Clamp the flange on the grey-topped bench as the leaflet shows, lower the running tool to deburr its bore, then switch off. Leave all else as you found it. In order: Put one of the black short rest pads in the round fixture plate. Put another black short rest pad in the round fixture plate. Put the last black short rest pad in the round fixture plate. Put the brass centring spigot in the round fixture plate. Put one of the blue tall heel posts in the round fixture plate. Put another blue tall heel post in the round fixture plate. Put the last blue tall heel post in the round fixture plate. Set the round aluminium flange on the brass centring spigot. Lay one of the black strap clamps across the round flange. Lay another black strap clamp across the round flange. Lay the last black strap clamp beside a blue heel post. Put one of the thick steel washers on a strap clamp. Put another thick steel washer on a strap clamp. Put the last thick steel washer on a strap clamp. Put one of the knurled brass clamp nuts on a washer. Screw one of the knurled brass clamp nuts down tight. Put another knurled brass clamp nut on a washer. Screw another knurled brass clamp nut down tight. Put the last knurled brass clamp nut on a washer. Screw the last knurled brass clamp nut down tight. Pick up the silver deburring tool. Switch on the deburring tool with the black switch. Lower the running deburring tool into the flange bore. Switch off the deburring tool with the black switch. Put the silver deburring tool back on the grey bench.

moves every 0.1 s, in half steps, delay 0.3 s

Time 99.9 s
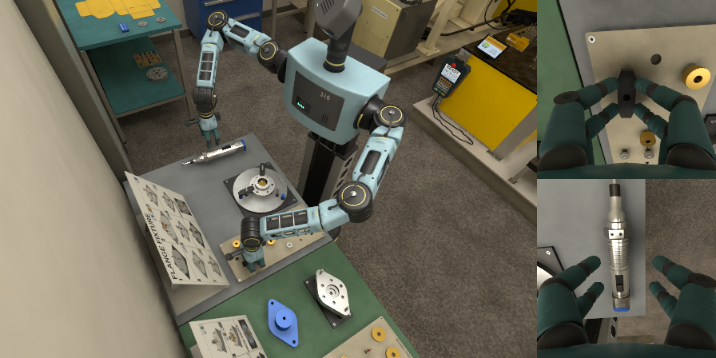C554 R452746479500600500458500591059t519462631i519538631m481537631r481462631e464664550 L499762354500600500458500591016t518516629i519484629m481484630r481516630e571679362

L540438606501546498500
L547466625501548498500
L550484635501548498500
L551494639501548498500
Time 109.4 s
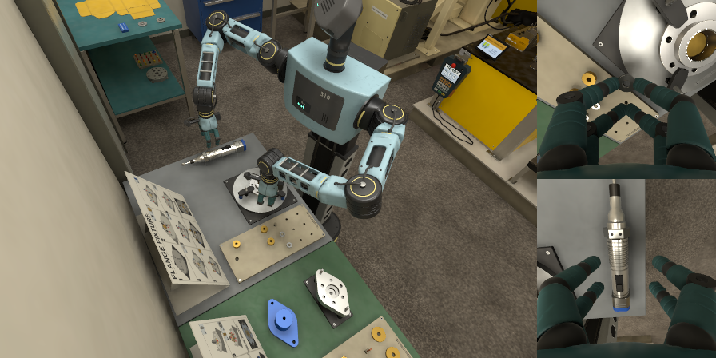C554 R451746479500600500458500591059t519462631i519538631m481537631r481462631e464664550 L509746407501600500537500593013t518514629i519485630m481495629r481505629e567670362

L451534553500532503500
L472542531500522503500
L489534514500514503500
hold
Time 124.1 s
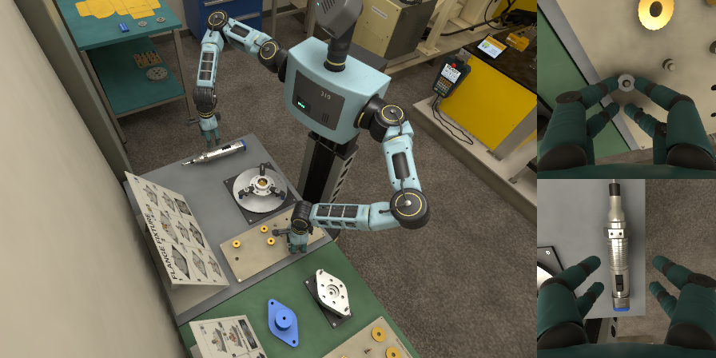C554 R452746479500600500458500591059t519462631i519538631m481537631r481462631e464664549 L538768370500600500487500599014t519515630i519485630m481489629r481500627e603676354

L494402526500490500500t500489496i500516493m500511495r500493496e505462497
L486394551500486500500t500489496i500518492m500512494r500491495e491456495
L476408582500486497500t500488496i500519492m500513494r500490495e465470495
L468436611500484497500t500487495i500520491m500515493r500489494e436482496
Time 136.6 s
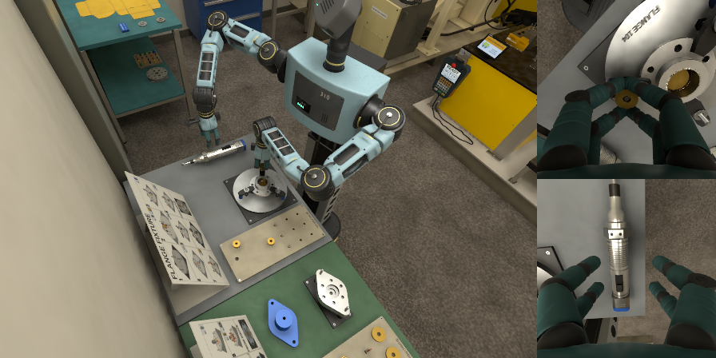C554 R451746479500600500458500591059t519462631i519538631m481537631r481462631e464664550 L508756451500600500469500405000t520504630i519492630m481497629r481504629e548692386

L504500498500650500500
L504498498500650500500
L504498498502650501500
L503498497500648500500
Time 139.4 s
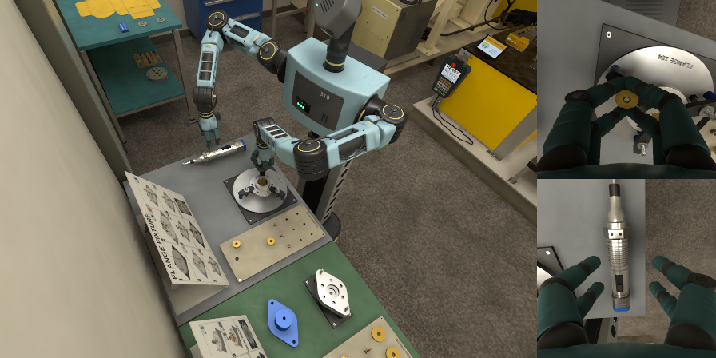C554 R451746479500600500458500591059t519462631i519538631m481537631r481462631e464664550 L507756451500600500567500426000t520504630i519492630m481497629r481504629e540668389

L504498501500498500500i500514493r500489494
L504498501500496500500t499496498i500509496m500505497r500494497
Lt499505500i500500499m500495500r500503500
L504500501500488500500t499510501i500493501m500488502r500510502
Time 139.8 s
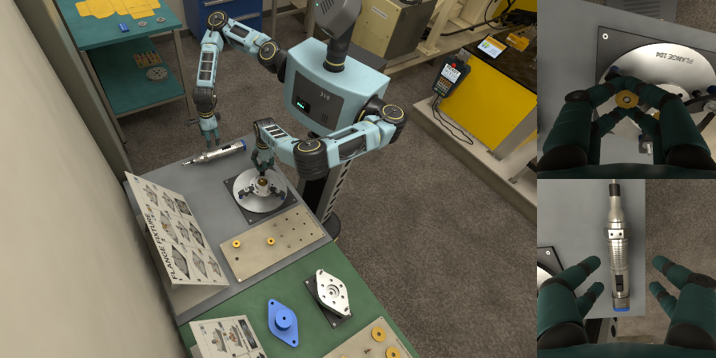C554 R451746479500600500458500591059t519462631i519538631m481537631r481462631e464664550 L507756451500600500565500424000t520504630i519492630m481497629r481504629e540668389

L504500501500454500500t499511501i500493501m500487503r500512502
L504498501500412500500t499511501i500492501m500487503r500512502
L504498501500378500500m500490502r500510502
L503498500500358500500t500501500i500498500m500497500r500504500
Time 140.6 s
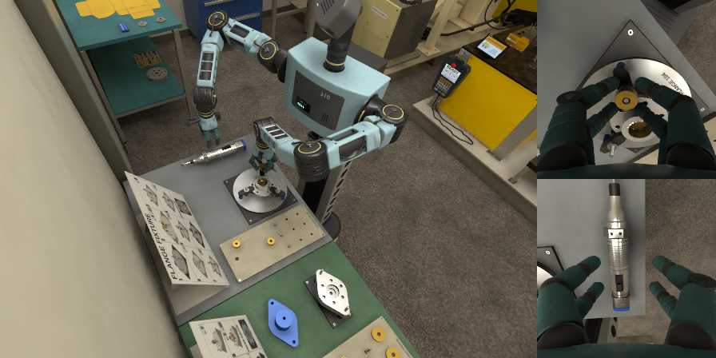C554 R452746479500600500458500591059t519462631i519538631m481537631r481462631e464664550 L508756451500600500599500488016t518517631i519484631m481483631r481517631e540670388

L504500498500346500500
L503500500500346500500
L503498500500346500500
L503498500500346500500
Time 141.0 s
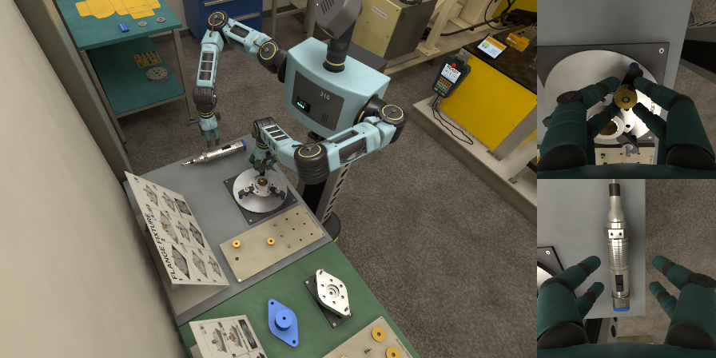C554 R452746479500600500458500591059t519462631i519538631m481537631r481462631e464664550 L508756451500600500577500563015t518516631i519484631m481485631r481515631e541672388

L503500500499346502500
L503500500499346502500
L503500500499346502500
L503498500500346500500
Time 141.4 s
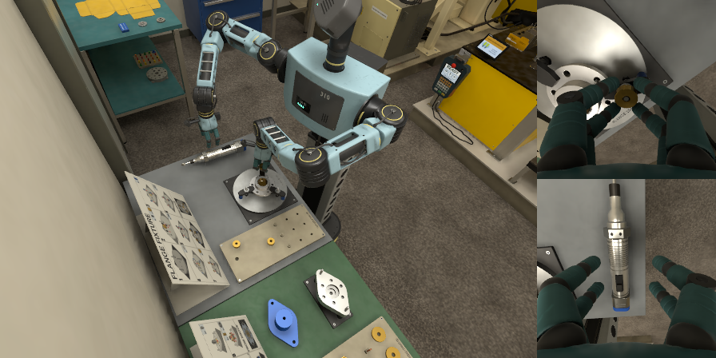C554 R452746479500600500458500591059t519462631i519538631m481537631r481462631e464664550 L508755451500600500507500600015t518516631i519484631m481485631r481515631e542675387

L504500501500346500500
L503500500500346500500
L503500500500346500500
L503498500500346500500
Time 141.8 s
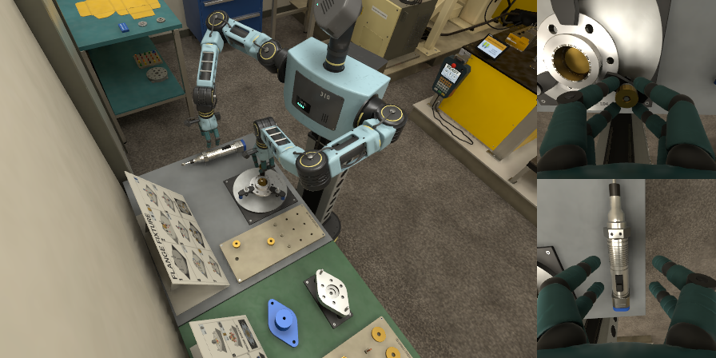C554 R452746479500600500458500591059t519462631i519538631m481537631r481462631e464664550 L508755451500600500440500580015t518516631i519484631m481485631r481515631e543678386

L504500501500346500500
L504500501500346500500
L502500501500346500500
L503500500498346499500
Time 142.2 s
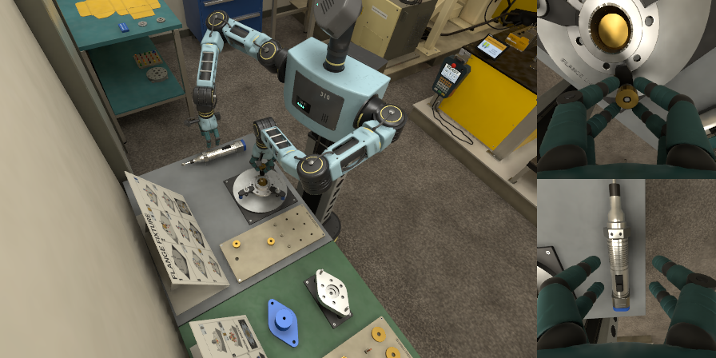C554 R452746479500600500458500591059t519462631i519538631m481537631r481462631e464664550 L508756450500600500400500502015t518516631i519484631m481485631r481515631e545683385

L502498501498346499500
L503500500498348499500e516542506
L503500500499348502500
L503500500499354502500
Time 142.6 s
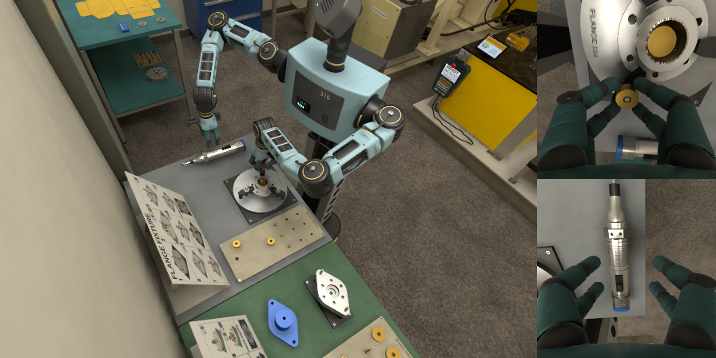C554 R452746479500600500458500591059t519462631i519538631m481537631r481462631e464664550 L508756451501600500430501429015t518516631i519484631m481485631r481515631e546688386

L503500500499390502500
hold
hold
L503498500
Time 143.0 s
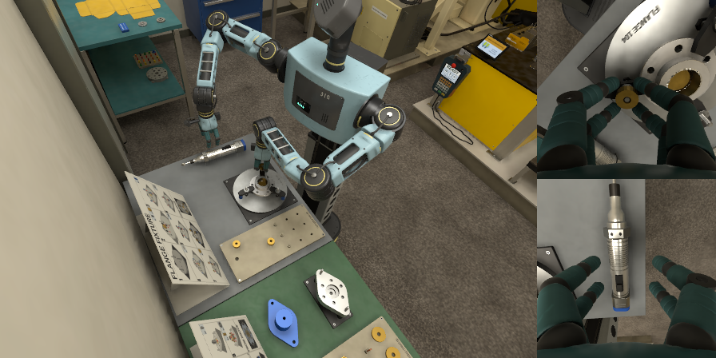C554 R452746479500600500458500591059t519462631i519538631m481537631r481462631e464664550 L508756451500600500498500400015t518516631i519484631m481485631r481515631e549694387

hold
hold
Lt500496500i500505500m500506500r500495500
hold
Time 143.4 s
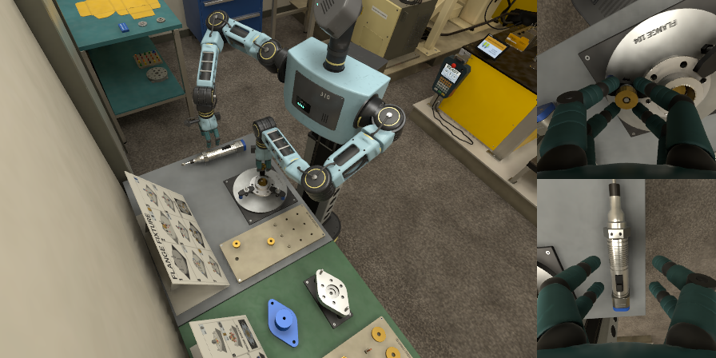C554 R452746479500600500458500591059t519462631i519538631m481537631r481462631e464664550 L508756451500600500510500401015t518516631i519484631m481485631r481515631e549695387

Lt500496500i500505500
Lt500496500i500505500m500506500r500495500
Lt500496500i500505500m500501499r500495500
Lt500496500i500505500m500500499r500495500
Lt500501500i500505500r500494500
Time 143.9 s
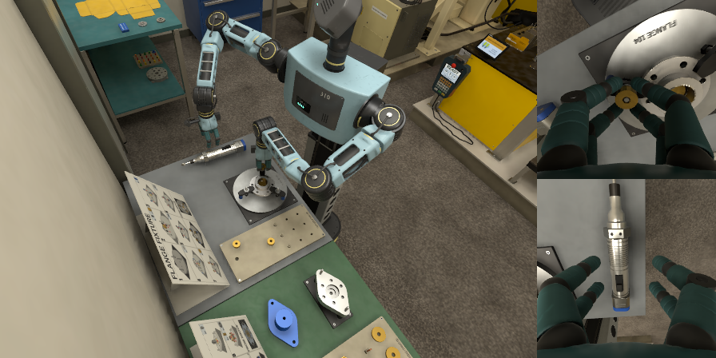C554 R452746479500600500458500591059t519462631i519538631m481537631r481462631e464664550 L508756451500600500510500401007t518512631i519489631m481489632r481511631e549695387

Lt500497499i500505498m500509497r500494497
Lt500494497i500509495m500515494r500489494
Li500510494r500488493
L503500500500506500500t500493497i500510495m500513495
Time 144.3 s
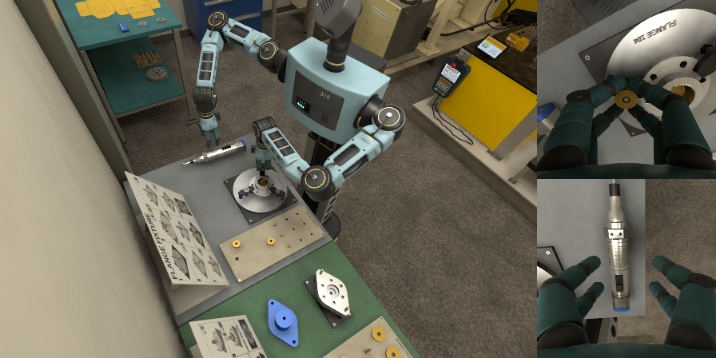C554 R452746479500600500458500591059t519462631i519538631m481537631r481462631e464664550 L508755450500600500510500401000t518509631i519493632m481489631r481508632e549695387

L503498500500544500500
L503498500500588500500
L503498500500624500500
L504498498500644500500i500510495m500512495r500489495
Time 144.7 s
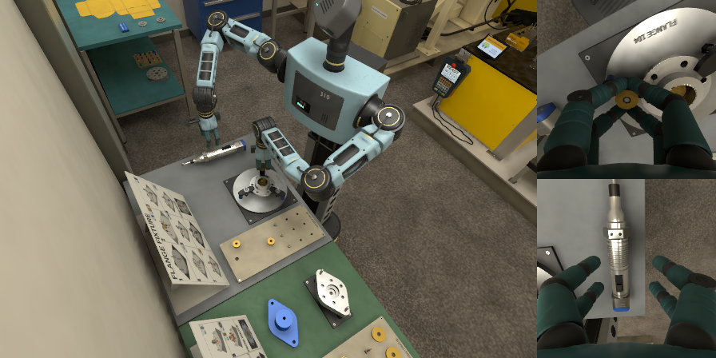C554 R451746479500600500458500591059t519462631i519538631m481537631r481462631e464664550 L508756451500600500506500400000t519507630i519494630m481493631r481507630e549695387

L504498498500650500500t500493497i500512494m500513494r500487494
L503498500500652500500t500492496i500513493m500515493r500485493
L503498500500652500500t500491496i500514492m500516492r500485492
L503498500501654498500
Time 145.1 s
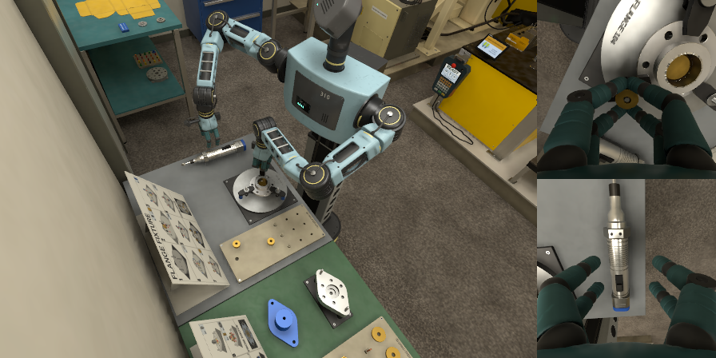C554 R452746479500600500458500591059t519462631i519538631m481537631r481462631e464664550 L508756451500600500441500419000t519507630i519494630m481494631r481507631e547690386

L503498500500654500500i500514493m500515492
L503498500500654500500
L503498500500654500500
L503498500500654500500
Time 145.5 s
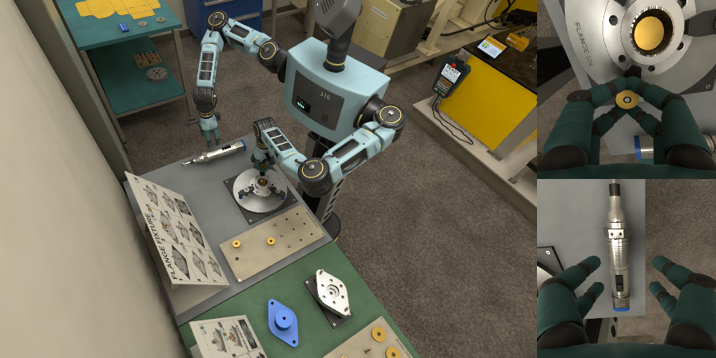C554 R452746479500600500458500591059t519462631i519538631m481537631r481462631e464664550 L508756451500600500401500486000t519506630i519494630m481495630r481507630e545684386

L503498500500654500500
L503498500500652500500
L503498500500652500500
L502498501500654500500
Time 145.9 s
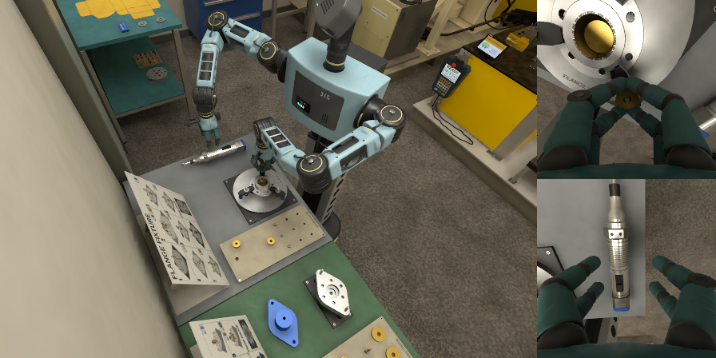C554 R452746479500600500458500591059t519462631i519538631m481537631r481462631e464664550 L508756450500600500422500562000t519506630i519494630m481495630r481507630e543680386

L502498501500654500500
L503498503501654498500
L504498501501654498500
L504498501501654498500
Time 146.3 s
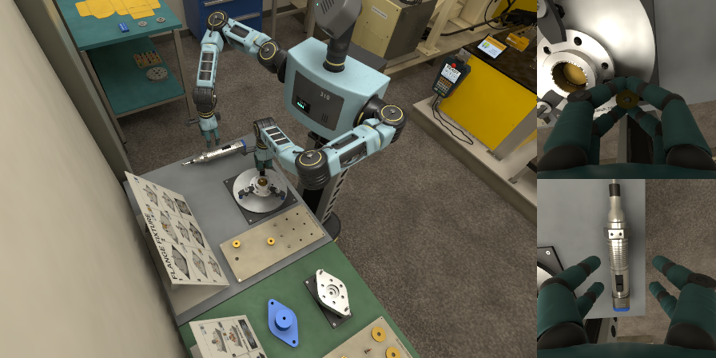C554 R452746479500600500458500591059t519462631i519538631m481537631r481462631e464664550 L508756450500600499491501600000t519506630i519494630m481495630r481506630e542676387

L504498501500654500500
L504498501502654501500
L504498501502652501500
L504498501501652498500
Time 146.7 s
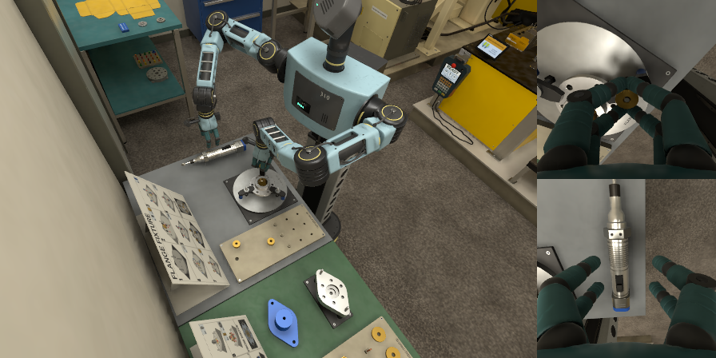C554 R451746479500600500458500591059t519462631i519538631m481537631r481462631e464664550 L508756450501600500566500575000t519506630i519494630m481495630r481506630e541673388

L504498501500654500500
L504500501500654500500
L504498501500654500500
L504498501500646500500
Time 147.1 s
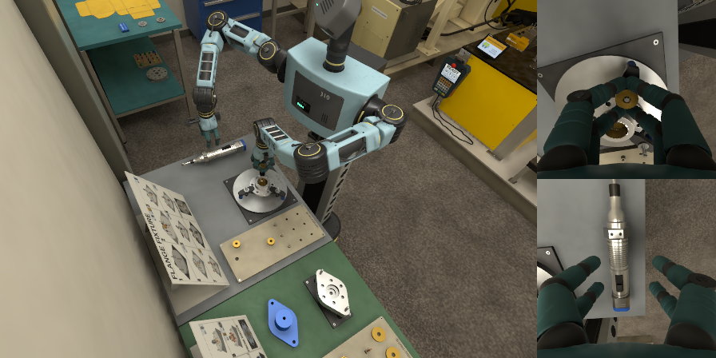C554 R451746479500600500458500591059t519462631i519538631m481537631r481462631e464664550 L508756450500600500600500505000t519506630i519494630m481495630r481506630e540670388

L506498499500608500500
L506498499500564500500
hold
hold
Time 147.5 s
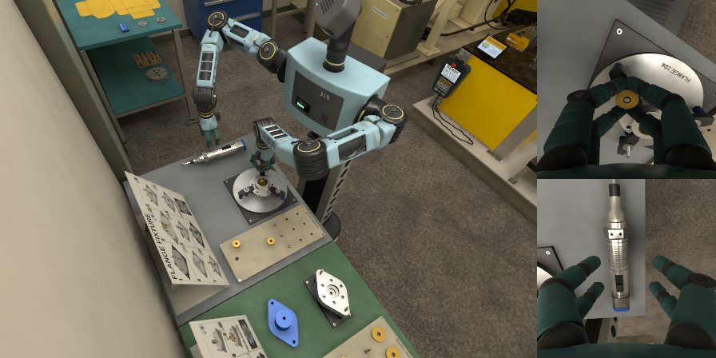C554 R451746479500600500458500591059t519462631i519538631m481537631r481462631e464664550 L508756451500600500576500435000t519506630i519494630m481495630r481506630e540668389

hold
hold
Lr500485493
L506498499498498499500t499497498i500509495m500509495r500491495
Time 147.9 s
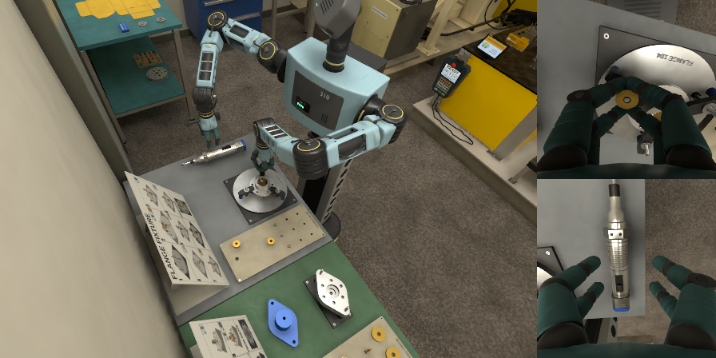C554 R451746479500600500458500591059t519462631i519538631m481537631r481462631e464664550 L508756451500600500567500426000t519506630i519494630m481495630r481506630e540668389

L506498499498496499500t499504500i500499499m500499499r500501499
L506498499498488499500t499509501i500492500m500491500r500508500
L506498499500454500500i500491501m500491501r500509501
L504498501500412500500t500508502i500491501m500491501r500509501
L503500500499378502500t500503501m500493501r500506501
L501500498499358502500t500501500i500498500m500497500r500502500
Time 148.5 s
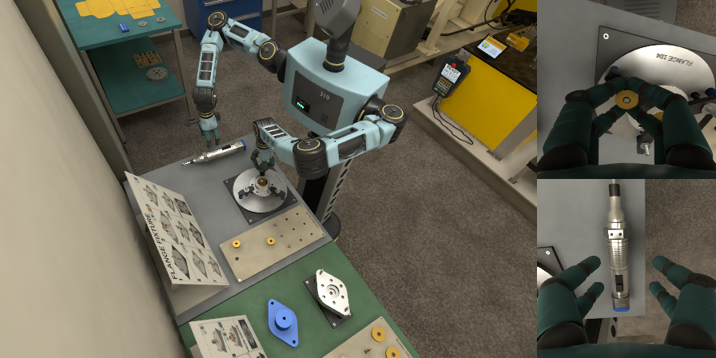C554 R451746479500600500458500591059t519462631i519538631m481537631r481462631e464664550 L508756450501600500569499428004t519511630i519491630m481490630r481510630e540668389

L501500498499352502500t500499500m500501500r500499500
L503498500500348500500i500501500
L503498500500348500500
L503498500499348502500
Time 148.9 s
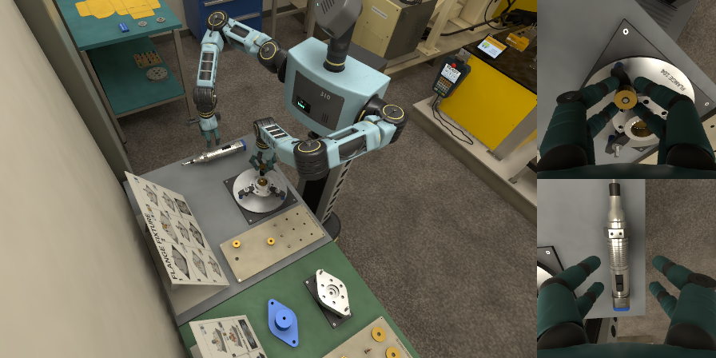C554 R452746479500600500458500591059t519462631i519538631m481537631r481462631e464664550 L508756451500600499598499480016t519516631i519484631m481483631r481516631e540670389

L503500500499348502500
L504500501499346502500
L504500501499346502500
L504498501499346502500
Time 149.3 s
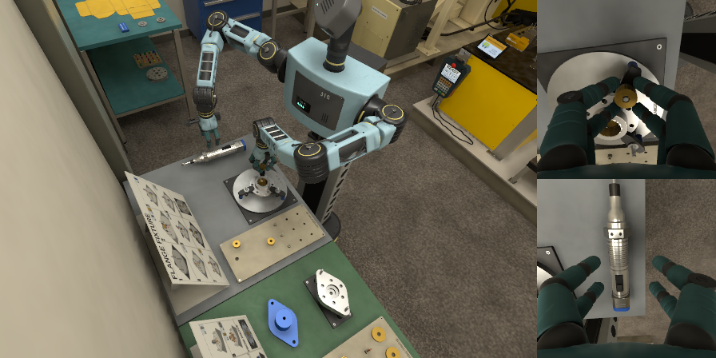C554 R452746479500600500458500591059t519462631i519538631m481537631r481462631e464664550 L508756450501600500583499556014t519515631i519485631m481485631r481515631e541672388

L503498500499348502500
L503498500499348502500
L503500500499348502500e509530495
L503500500499346502500
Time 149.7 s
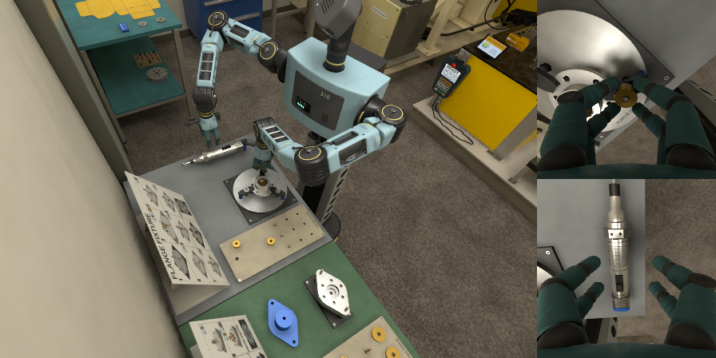C554 R452746479500600500458500591059t519462631i519538631m481537631r481462631e464664550 L508756451501600499516500599014t519515631i519485631m481485631r481515631e541675387

L503500500499346502500
L503500500499346502500
L503500500499346502500
L503500500499348502500
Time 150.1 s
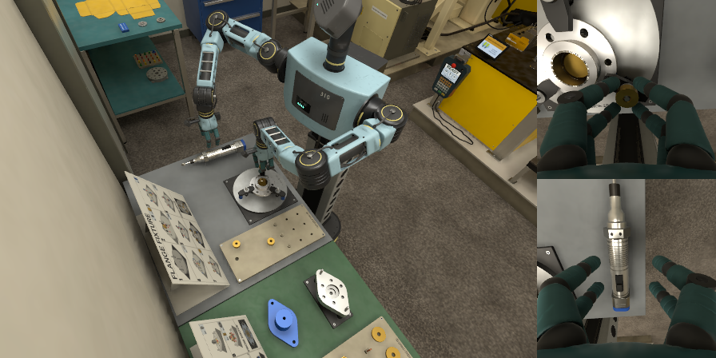C554 R452746479500600500458500591059t519462631i519538631m481537631r481462631e464664550 L508756451501600500440501580014t519515631i519485631m481485631r481515631e543679386

L503500500500348500500
L503500500500348500500
L503498500500346500500
L503500500499346502500
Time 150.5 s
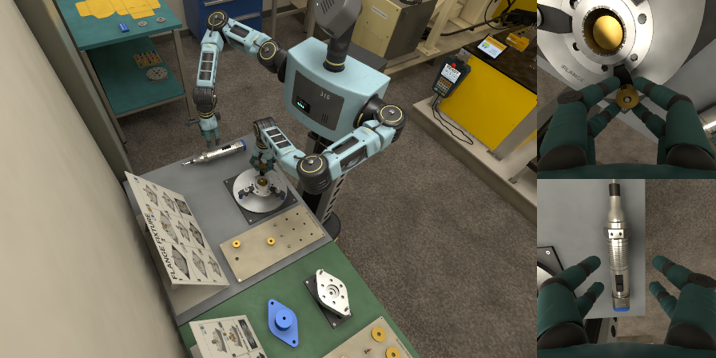C554 R452746479500600500458500591059t519462631i519538631m481537631r481462631e464664550 L508756450501600499401501512014t519515631i519485631m481485631r481515631e545683386

L503498500499346502500
L504500501499348502500
L504500501500348500500
L503500500499354502500
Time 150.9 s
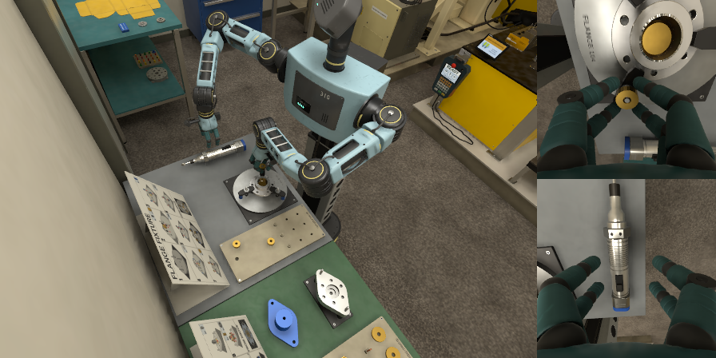C554 R452746479500600500458500591059t519462631i519538631m481537631r481462631e464664550 L508756450501600500423500437014t519515631i519485631m481485631r481515631e547688386

L503500500500392500500
L503500500500434500500
hold
hold
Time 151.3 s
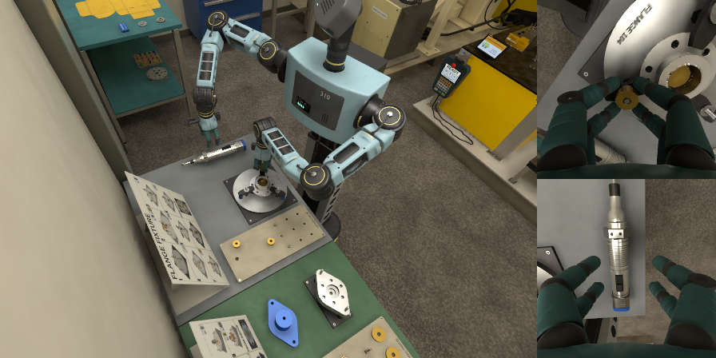C554 R452746479500600500458500591059t519462631i519538631m481537631r481462631e464664550 L508756451500600500490500400014t519515631i519485631m481485631r481515631e549694386

hold
L503498500
Lt500495500i500505500m500506500r500495500
hold
